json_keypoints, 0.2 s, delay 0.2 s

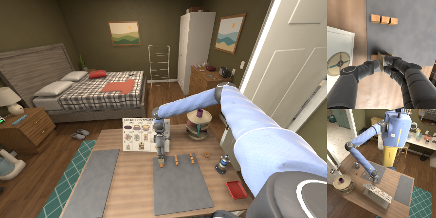R 650 -280 87, -25 9 -96, -91 33 26, 9, tips 0 -17 176, 15 15 178, -15 15 178. Head -26 34. Camera 124 -65 916, 75 -35 -56, -43 -90 -2
{"arm": {"points": [680.1, -291.2, 202.6, 663.7, -284.8, 83.0, 637.2, -275.1, 90.7], "thumb": [0.0, -16.6, 176.2], "index": [15.2, 15.3, 178.0], "middle": [-15.2, 14.8, 178.3]}, "head": [-0.446, 0.596]}

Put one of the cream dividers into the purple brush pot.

{"arm": {"points": [679.8, -291.6, 202.4, 659.4, -283.8, 84.0, 641.3, -277.1, 89.3], "thumb": [0.0, -10.8, 177.2], "index": [15.2, 8.2, 178.1], "middle": [-15.2, 7.3, 178.4]}}
